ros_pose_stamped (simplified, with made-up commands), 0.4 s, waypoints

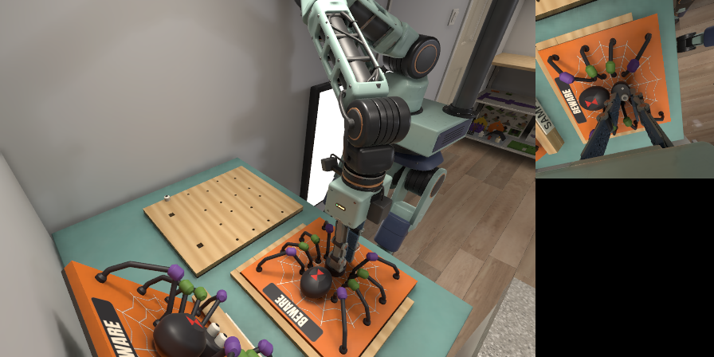R 502 230 48, -1 0 -100, -100 -9 1, 23. Camera 848 439 486, -50 -66 -57, -80 60 2
pose: {position: {x: 0.5016, y: 0.2303, z: 0.0476}, orientation: {x: 0.740, y: -0.673, z: -0.002, w: 0.003}}
gripper: {position: 0.0235}

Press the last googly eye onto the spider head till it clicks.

pose: {position: {x: 0.5035, y: 0.2268, z: 0.0664}, orientation: {x: 0.740, y: -0.673, z: -0.002, w: 0.003}}
